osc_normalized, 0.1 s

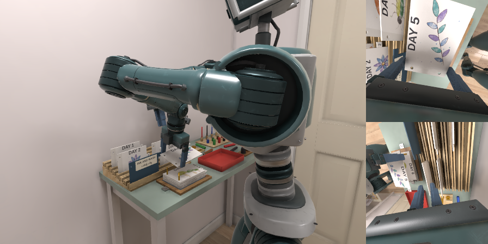R 432 -288 217, -23 10 -97, 87 -42 -25, 17. L 332 -144 118, 17 -17 -97, -86 45 -23, 104. Base. Camera 62 627 452, 27 -93 -23, -96 -28 -1

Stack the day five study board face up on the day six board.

[0.005, -0.062, -0.018, -0.046, -0.092, -0.007, 0.69, -0.020, 0.007, -0.014, 0.020, 0.051, -0.005, -0.74, 0.000, 0.000, 0.000]
